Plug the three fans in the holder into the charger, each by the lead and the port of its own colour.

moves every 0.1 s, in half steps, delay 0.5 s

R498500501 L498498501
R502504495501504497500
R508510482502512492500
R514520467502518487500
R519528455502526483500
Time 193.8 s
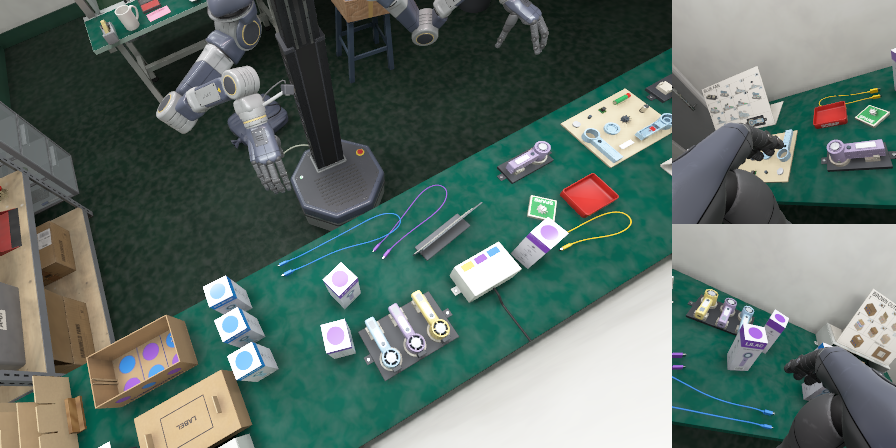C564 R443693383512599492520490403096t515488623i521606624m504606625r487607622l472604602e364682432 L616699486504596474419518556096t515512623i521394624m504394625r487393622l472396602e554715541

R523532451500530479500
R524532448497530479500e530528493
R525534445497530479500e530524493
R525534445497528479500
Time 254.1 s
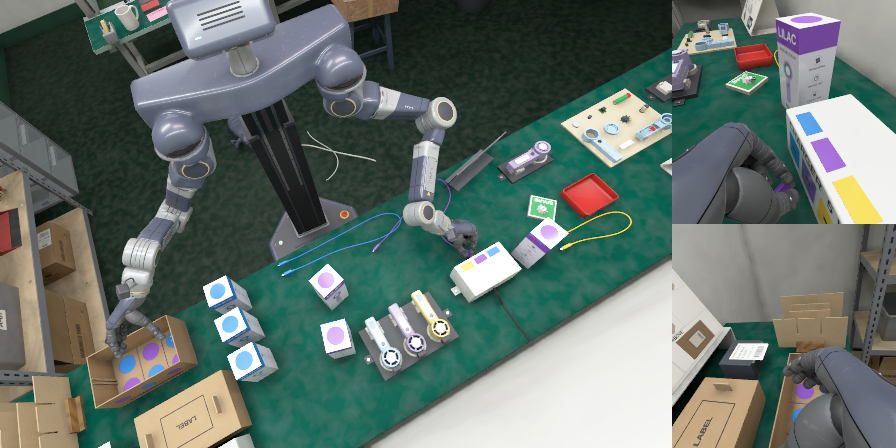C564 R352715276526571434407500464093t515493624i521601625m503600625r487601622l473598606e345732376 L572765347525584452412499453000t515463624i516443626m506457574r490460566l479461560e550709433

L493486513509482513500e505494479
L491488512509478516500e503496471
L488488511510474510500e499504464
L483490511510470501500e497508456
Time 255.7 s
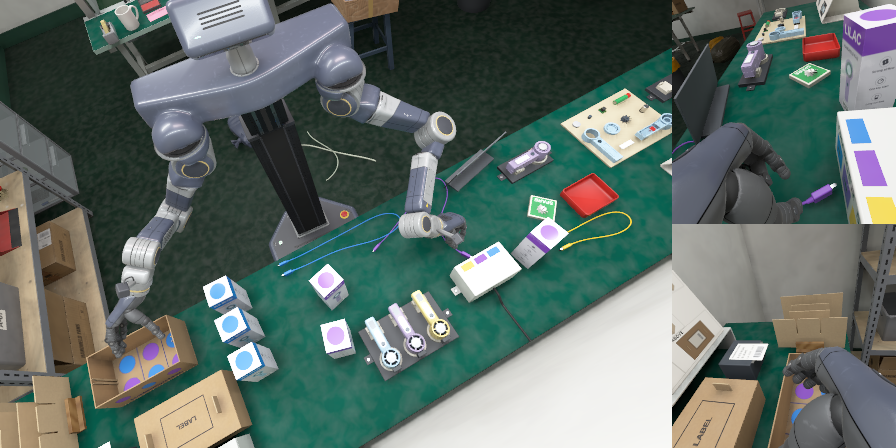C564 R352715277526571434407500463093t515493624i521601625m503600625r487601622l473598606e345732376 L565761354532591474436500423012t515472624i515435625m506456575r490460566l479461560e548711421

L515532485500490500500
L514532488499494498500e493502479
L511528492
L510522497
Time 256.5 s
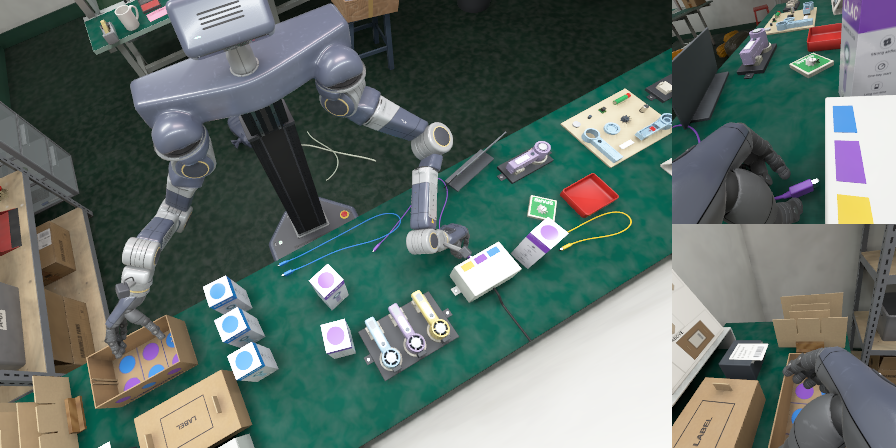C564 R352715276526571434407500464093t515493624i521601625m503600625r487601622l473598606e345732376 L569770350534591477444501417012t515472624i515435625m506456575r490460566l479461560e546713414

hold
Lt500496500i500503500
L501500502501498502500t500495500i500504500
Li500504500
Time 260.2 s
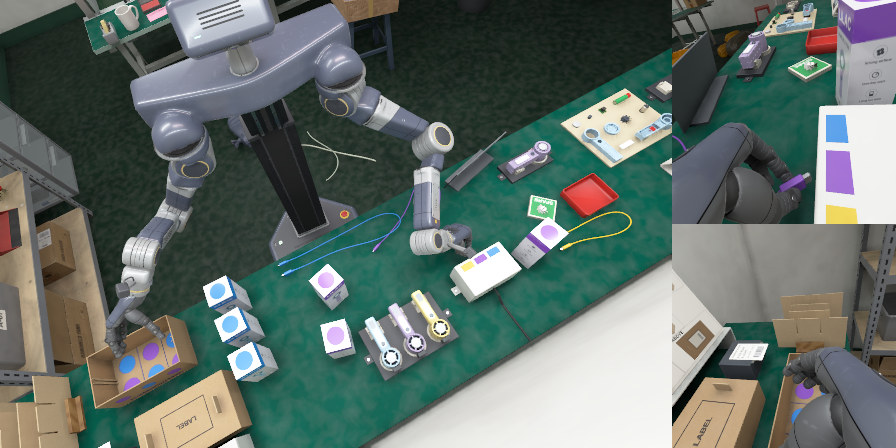C564 R352715276526571434407500463093t515493624i521601625m503600625r487601622l473598606e345732376 L571767349534591478445500417000t518463624i517444626m506459579r490458556l478459551e546712413

Lm500501504
Lm500501504
hold
hold
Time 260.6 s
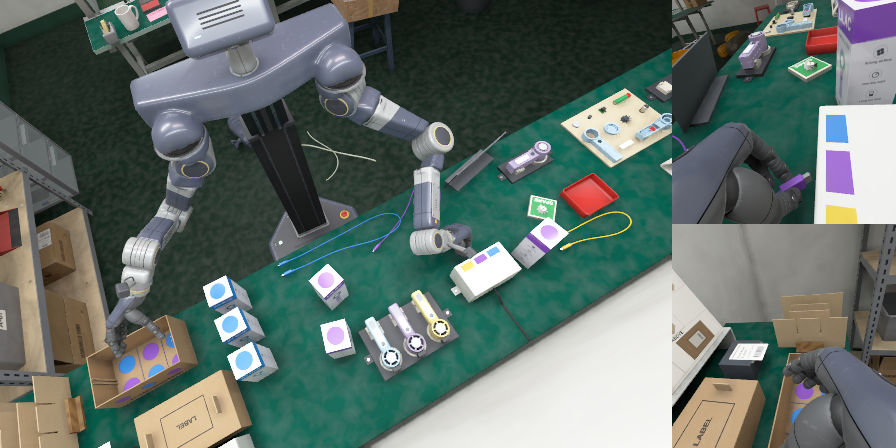C564 R352715276526571434407500463093t515493624i521601625m503600625r487601622l473598606e345732376 L571767349534591478445500417000t518463624i517444626m506461583r490458556l478459551e546712413

Lm500500505
hold
Lm500500505
Lm500500505
hold
Lm500500505
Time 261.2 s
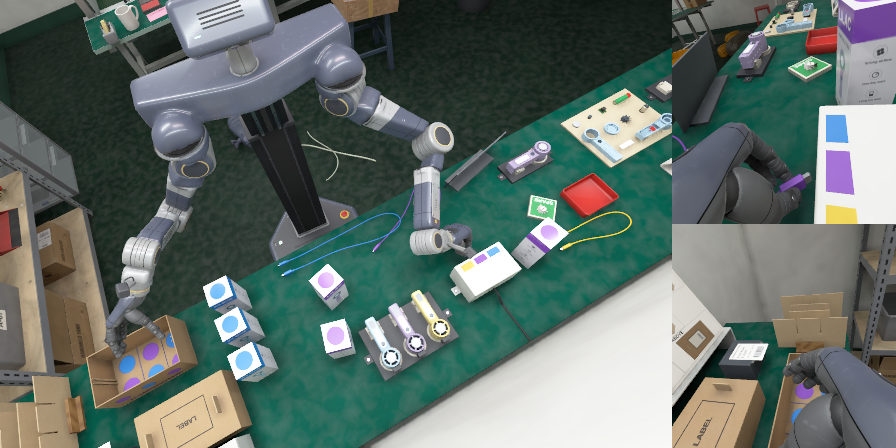C564 R352715276526571434407500463093t515493624i521601625m503600625r487601622l473598606e345732376 L571767349534591478445500417000t518463624i517444626m506462591r490458556l478459551e546712413

hold
hold
hold
Lm500499505
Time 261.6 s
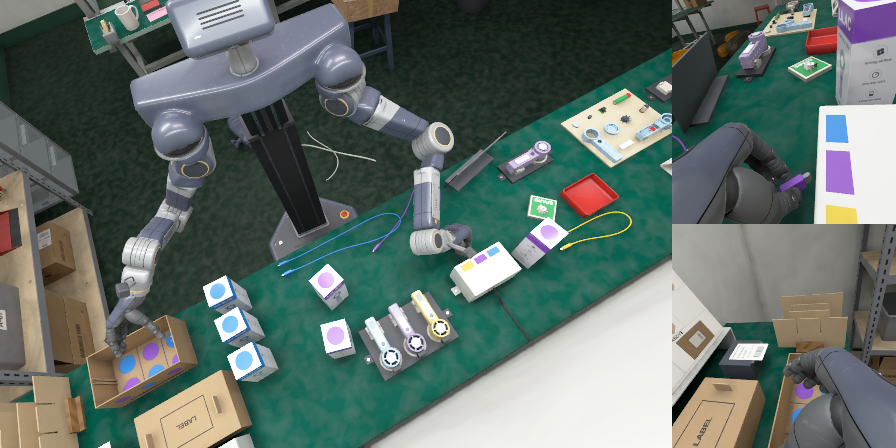C564 R352715276526571434407500463093t515493624i521601625m503600625r487601622l473598606e345732376 L571767349534591478445500417000t518463624i517444626m506462597r490458556l478459551e546712413

hold
Lm499499505
Lm499498505
hold
hold
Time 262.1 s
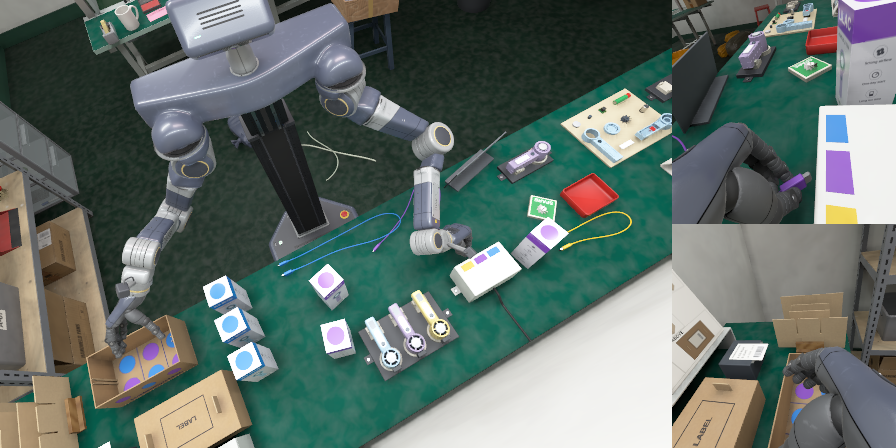C564 R352715276526571434407500463093t515493624i521601625m503600625r487601622l473598606e345732376 L571767349534591478445500417000t518463624i517444626m506462601r490458556l478459551e546712413

hold
Lm500499502
Lm500499503
Lm500498503
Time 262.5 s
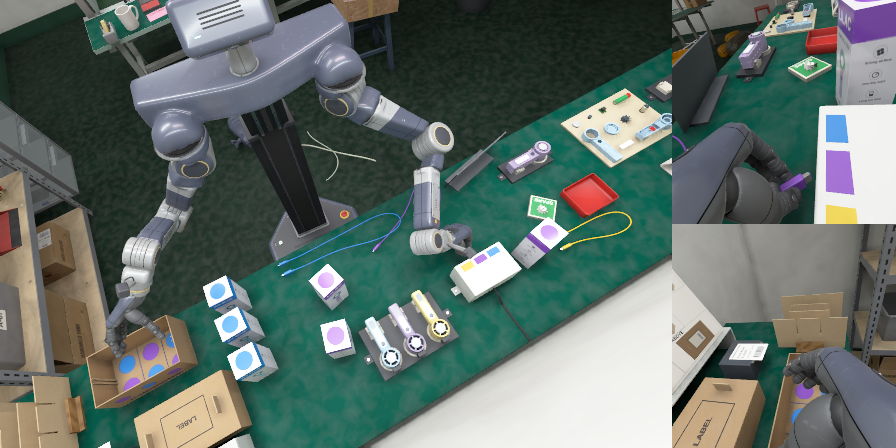C564 R352715276526571434407500463093t515493624i521601625m503600625r487601622l473598606e345732376 L571767349534591478445500417000t518463624i517444626m505461608r490458556l478459551e546712413

Lm500498503
hold
hold
hold
hold
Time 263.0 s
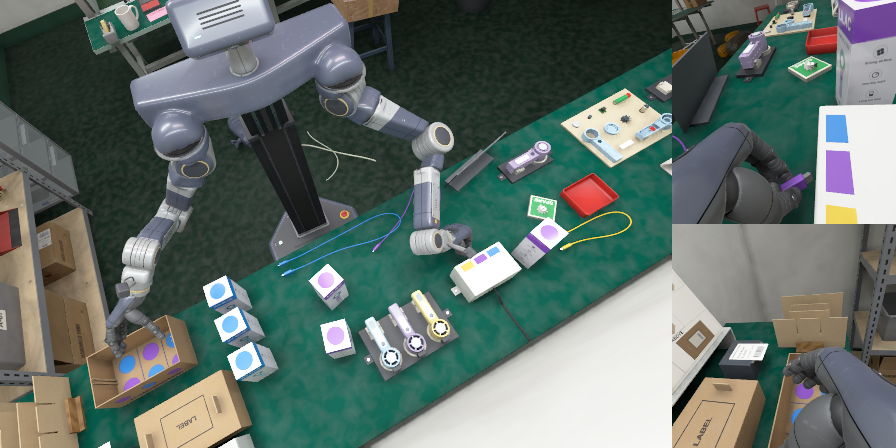C564 R352715276526571434407500463093t515493624i521601625m503600625r487601622l473598606e345732376 L571767349534591478445500417000t519463624i518444626m505461609r490458556l478459551e546712413

hold
hold
L500498504493504504500
L499498507486508512500e510498535
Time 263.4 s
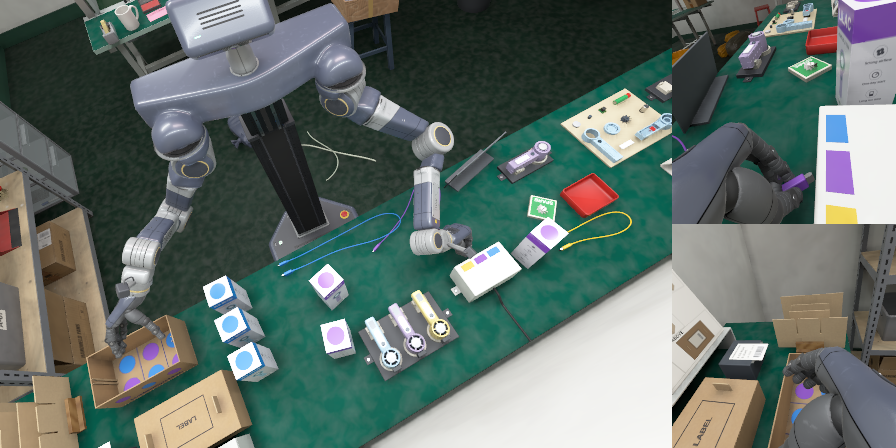C564 R352715276526571434407500463093t515493624i521601625m503600625r487601622l473598606e345732376 L571767349534591478445500417000t519463624i519445626m504460610r490458556l478459551e546712413

L501498511480512518500
L504496511477514521500
L503498510475514525500
L503498510476514527500
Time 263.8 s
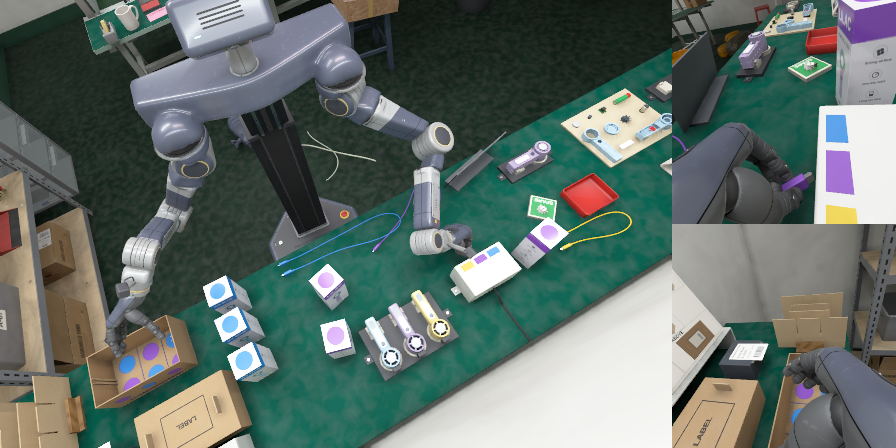C564 R352715276526571434407500464093t515493624i521601625m503600625r487601622l473598606e345732376 L571767349534591477444499417000t519463624i518445626m504460610r490458556l478459551e546712413

L503500510478516526500e491506559
L503500510477516524500e489504556
L502500508476514527500
L504500507476514527500
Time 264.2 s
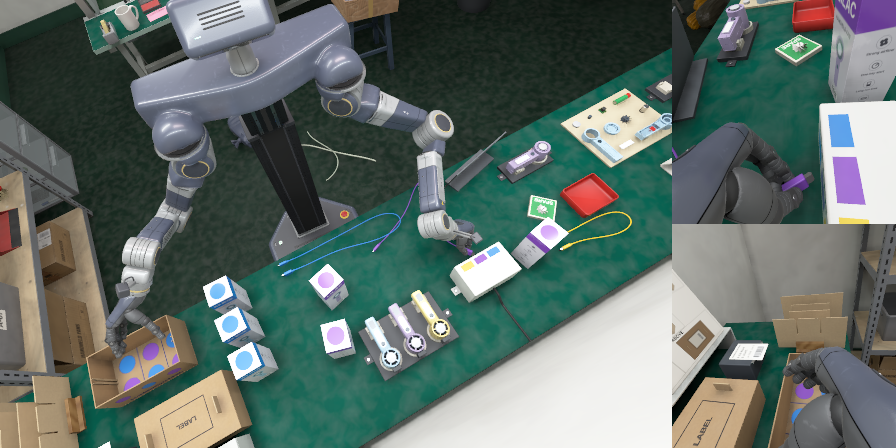C564 R352715277526571434407500463093t515493624i521601625m503600625r487601622l473598606e345732376 L571767350518590461439479424000t519463624i518445626m504460610r490458556l478459551e548713424

L504502507478514526500
L504502507478514526500
L504502507475514525500
L504502507475516525500e486508521
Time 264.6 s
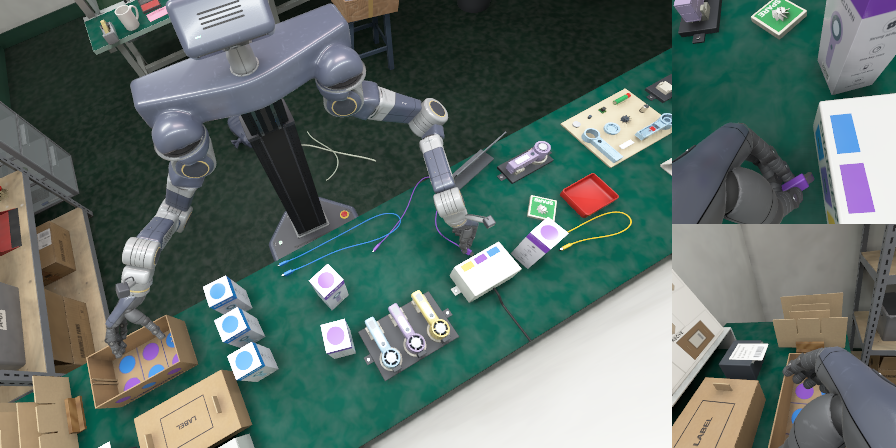C564 R352715276526571434407500463093t515493624i521601625m503600625r487601622l473598606e345732376 L571767351495583445437454437000t519463624i518445626m504460610r490458556l478459551e546715438

L504502507478516526500
L503502505478514526500
L500502504476514527500
L501502506478516526500
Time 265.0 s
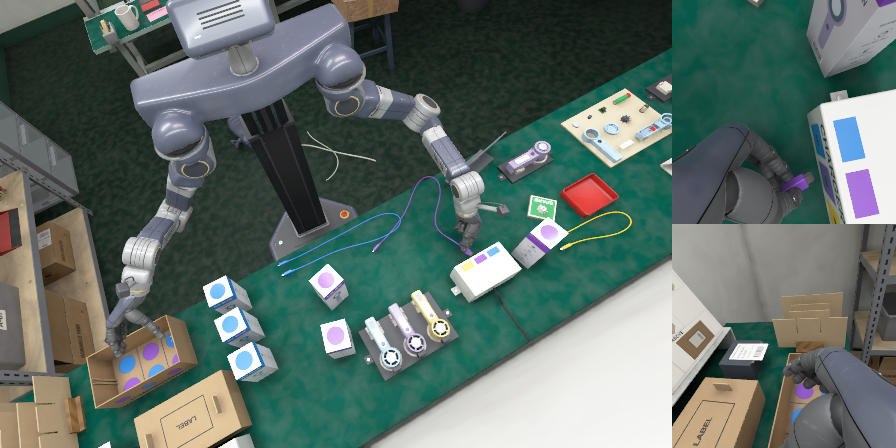C564 R352715276526571434407500463093t515493624i521601625m503600625r487601622l473598606e345732376 L571766352472569433443432454000t519463624i518445626m504460610r490458556l478459551e541718446

L503504505478516526500
L502504504478514526500
L499502503480512522500
L499500503484510518500
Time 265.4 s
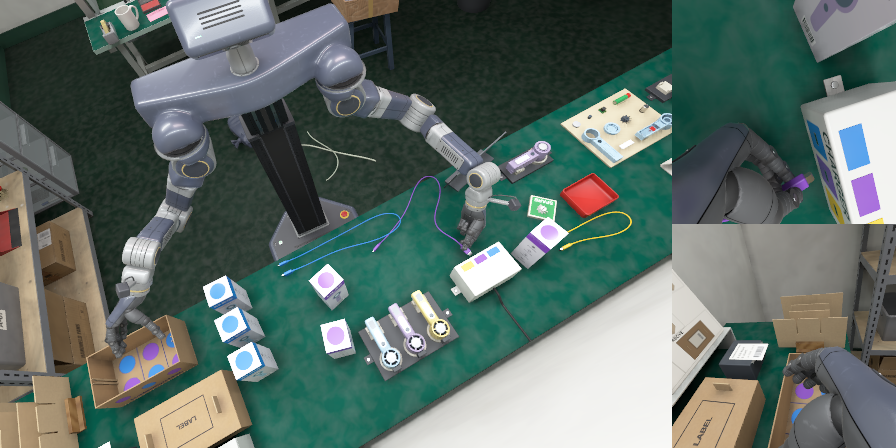C564 R352715277526571434407500463093t515493624i521601625m503600625r487601622l473598606e345732376 L571766352453548426455415473000t519463624i518445626m504460610r490458556l478459551e539720448

L499500503491508512500
L499500503493506508500
hold
hold
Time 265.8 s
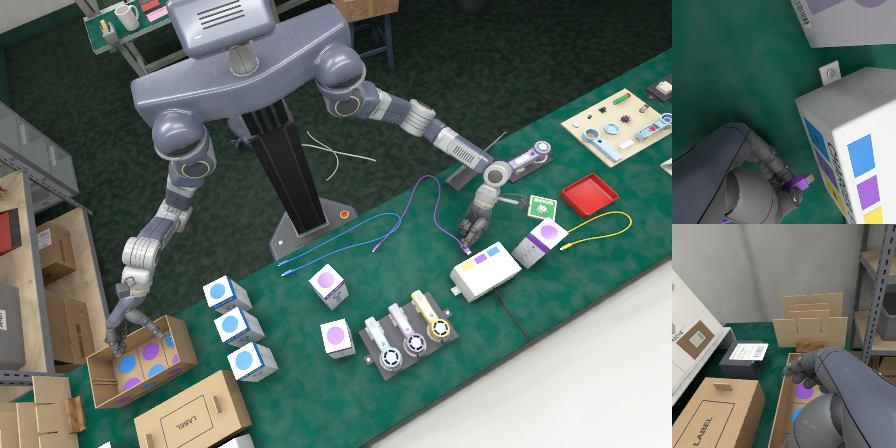C564 R352715277526571434407500463093t515493624i521601625m503600625r487601622l473598606e345732376 L571766353437524426471404493000t519463624i518445626m504460610r490458556l478459551e538722445

L499498503500500500500
hold
L498498501
hold
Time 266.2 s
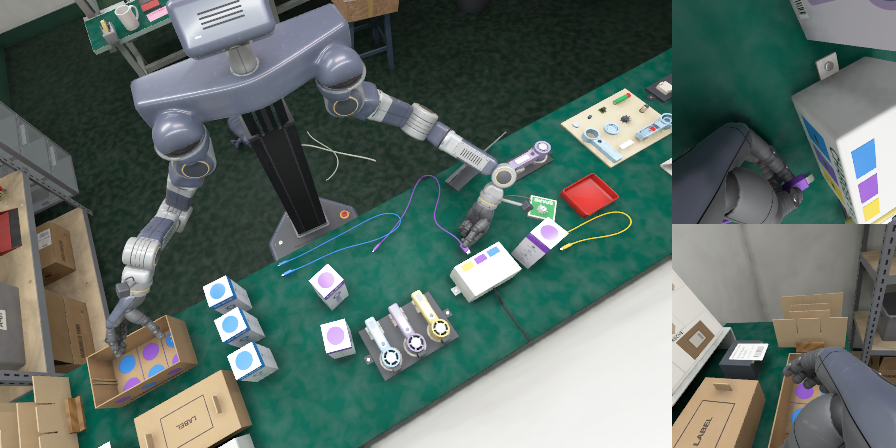C564 R352715277526571434407500463093t515493624i521601625m503601625r487601622l473598606e345732376 L571766353431513429480402501000t519463624i518445626m504460610r490458556l478459551e540721441

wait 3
L503500496499500503500
L504502491498500505500
L507502487498500505500
L508502489
L504500491
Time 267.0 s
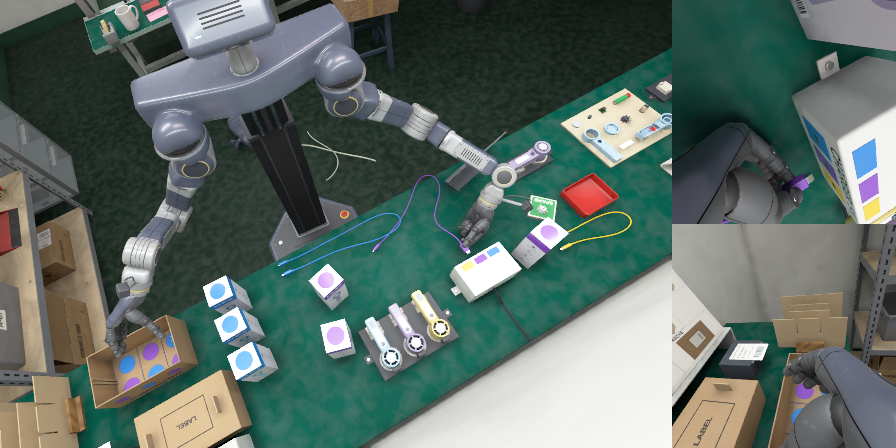C564 R352715277526571434407500463093t515493624i521601625m503600625r487601622l473598606e345732376 L570766353431513429480402501000t519463624i518445626m504460610r490458556l478459551e540721441

L503498494
hold
hold
hold
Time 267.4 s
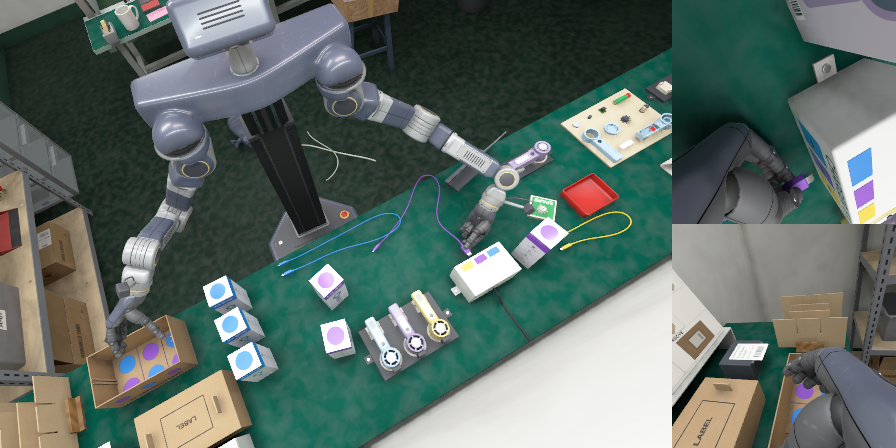C564 R352715277526571434407500463093t515493624i521601625m503600625r487601622l473598606e345732376 L572767351431510428483401502000t519463624i518445626m504460610r490458556l478459551e541721437

hold
hold
L500498500498498501500
L503498496
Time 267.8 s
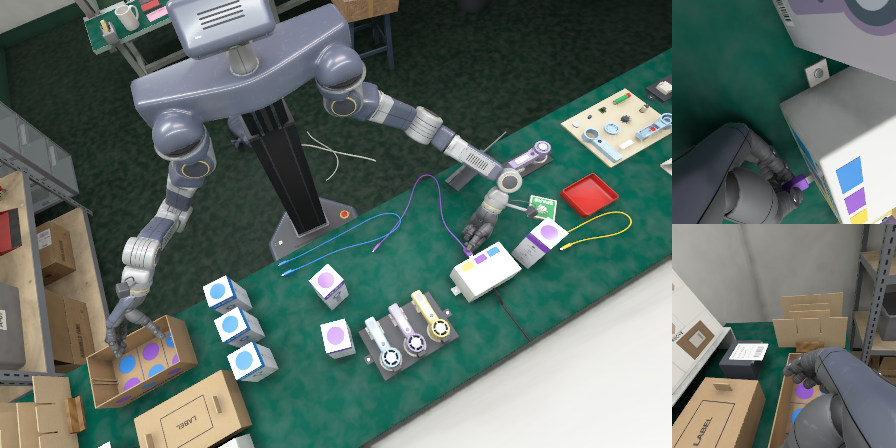C564 R352715277526571434407500463093t515493624i521601625m503600625r487601622l473598606e345732376 L573767350431510428483401502000t519463624i518445626m504460610r490458556l478459551e542720435

L503498494
L503498494
hold
Lm500500499
hold
Lm500500498
L499498498m501499500
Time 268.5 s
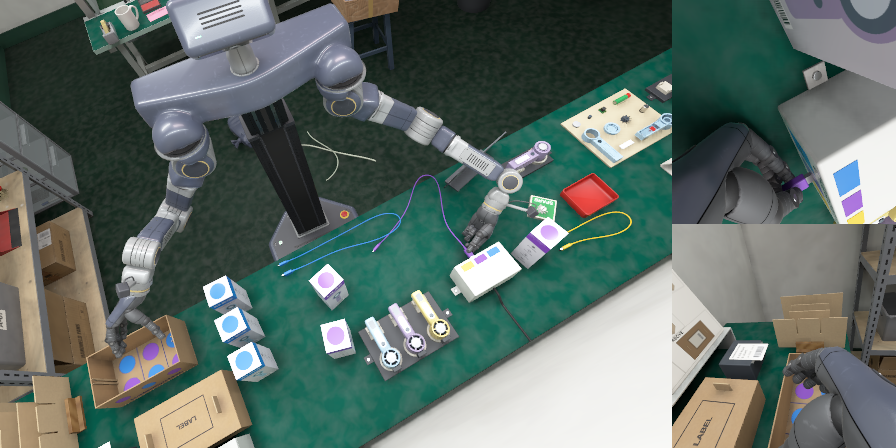C564 R352715277526571434407500463093t515493624i521601625m503600625r487601622l473598606e345732376 L573767349431509428484401503000t519463624i518445626m504460610r490458556l478459551e542720434

Lm501499501
L500500496
Lm500499502
L499498494m500499503
L501498493t504483494m500498505
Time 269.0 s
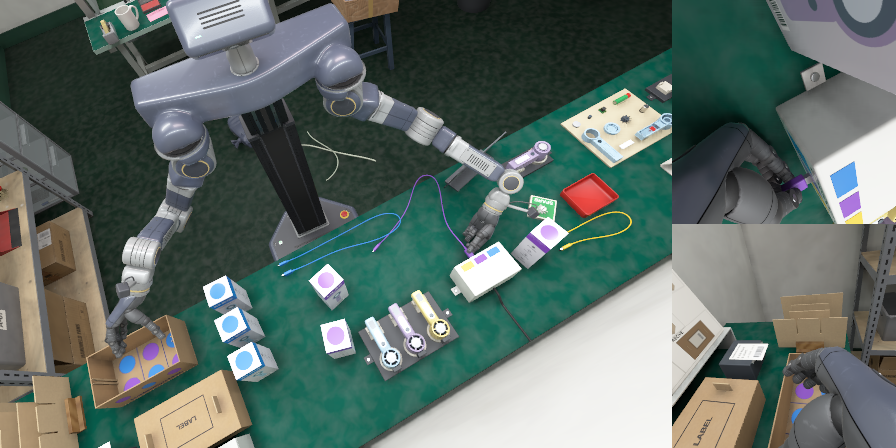C564 R352715277526571434407500463093t515493624i521601625m503600625r487601622l473598606e345732376 L573767348431509428484401503000t518463624i518445626m504461608r490458556l478459551e543719434

L501498493
Lm499498502
Lm499496502
Lm499494502
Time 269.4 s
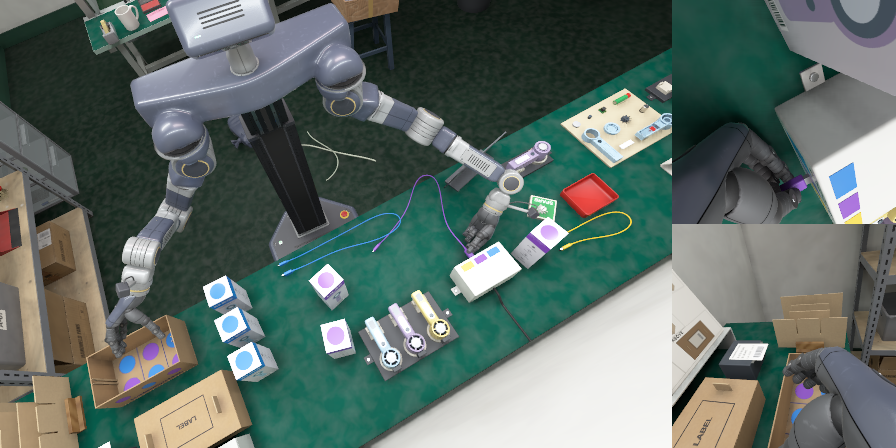C564 R352715277526571434407500463093t515493624i521601625m503600625r487601622l473598606e345732376 L574767348431509428484401503000t518463624i517444626m505461608r490458556l478459551e543719433

Lm499494504
Lm499494505
Lm501494506
hold
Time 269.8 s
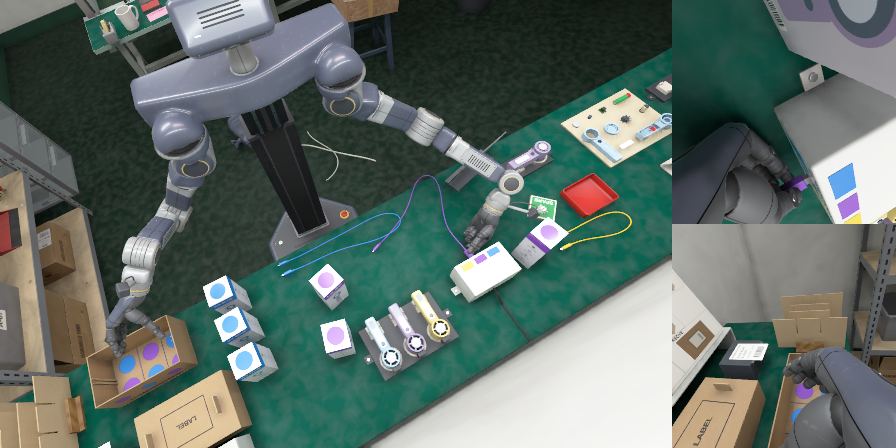C564 R352715277526571434407500463093t515493624i521601625m503600625r487601622l473598606e345732376 L574767348431509428484401503000t518463624i517444626m506462609r490458556l478459551e543719433

L501500493
L502498492
L503498489m501501501
L505498488m501502501
